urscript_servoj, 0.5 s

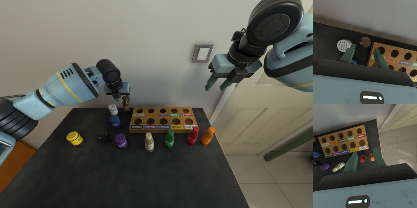R joints 114 42 -59 109 81 -111 61, 509 -216 1142, 34 0 -94, 1 -100 0, 45. L joints 105 32 -76 84 67 -86 50, 638 189 978, 34 1 -94, 0 -100 -1, 56. Torso joints 434. Base. Head 0 42. Camera 183 0 1351, 74 0 -67, 0 -100 0
servoj([1.9815, 0.7374, -1.0294, 1.9093, 1.4195, -1.9294, 1.0691]) # right
rq_move(150) # right
servoj([1.8371, 0.5561, -1.3253, 1.4620, 1.1612, -1.5078, 0.8686]) # left
rq_move(126) # left
set_torso([0.434])
set_base([0.000, 0.000, 0.0000])
set_head([0.0025, 0.7334])

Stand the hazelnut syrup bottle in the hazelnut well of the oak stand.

servoj([1.9800, 0.7379, -1.0299, 1.9094, 1.4190, -1.9282, 1.0688]) # right
servoj([1.8281, 0.5496, -1.3521, 1.4367, 1.1548, -1.4673, 0.8636]) # left
